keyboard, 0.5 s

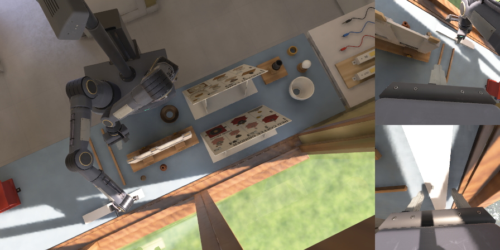R -419 1488 -255, -48 85 -22, 42 0 -91, 72. L -343 1274 68, -4 85 -53, -76 -37 -53, 0. Base. Camera 1520, 0 99 14, 100 0 0

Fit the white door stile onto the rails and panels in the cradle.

R> f12
